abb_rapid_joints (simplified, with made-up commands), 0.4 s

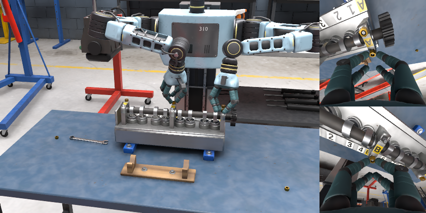R joints 105 25 -105 116 113 -86 147, 309 -62 992, -26 -14 -95, 48 -88 0, 9, tips 18 -13 131, 19 13 131, -19 7 129, -19 -6 129. L joints 99 56 -101 138 -105 76 156, 385 133 990, 28 -9 -95, 31 95 0, 14, tips 19 15 131, 19 -15 131, -19 -16 131, -19 16 131. Torso joints 721. Base. Camera 1542 127 1516, -89 -17 -41, -19 98 -1
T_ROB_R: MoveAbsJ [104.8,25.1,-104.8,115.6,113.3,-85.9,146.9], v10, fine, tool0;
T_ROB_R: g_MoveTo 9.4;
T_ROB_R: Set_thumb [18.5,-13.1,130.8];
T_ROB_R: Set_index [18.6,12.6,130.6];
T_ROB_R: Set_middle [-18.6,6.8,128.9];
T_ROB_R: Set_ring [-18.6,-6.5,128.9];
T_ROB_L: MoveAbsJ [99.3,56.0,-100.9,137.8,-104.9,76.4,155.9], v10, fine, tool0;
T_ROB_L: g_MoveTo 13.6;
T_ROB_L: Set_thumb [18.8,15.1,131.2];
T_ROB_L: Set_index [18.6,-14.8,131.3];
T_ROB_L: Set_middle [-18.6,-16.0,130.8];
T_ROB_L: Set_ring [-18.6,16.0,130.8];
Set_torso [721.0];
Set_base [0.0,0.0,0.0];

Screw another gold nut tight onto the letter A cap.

T_ROB_R: MoveAbsJ [105.3,20.0,-103.6,118.8,102.9,-92.8,103.0], v60, fine, tool0;
T_ROB_R: g_MoveTo 18.0;
T_ROB_R: Set_thumb [18.5,-17.0,130.8];
T_ROB_R: Set_index [18.6,16.6,130.6];
T_ROB_R: Set_middle [-18.6,11.8,129.0];
T_ROB_R: Set_ring [-18.6,-11.7,129.0];
T_ROB_L: MoveAbsJ [98.2,60.8,-100.3,135.0,-95.1,68.5,109.4], v50, fine, tool0;
T_ROB_L: g_MoveTo 0.0;
T_ROB_L: Set_thumb [18.8,8.5,128.4];
T_ROB_L: Set_index [18.6,-3.7,127.6];
T_ROB_L: Set_middle [-18.6,-7.1,127.8];
T_ROB_L: Set_ring [-18.6,7.1,127.8];
Set_torso [721.8];
Set_base [0.1,-0.1,0.0];
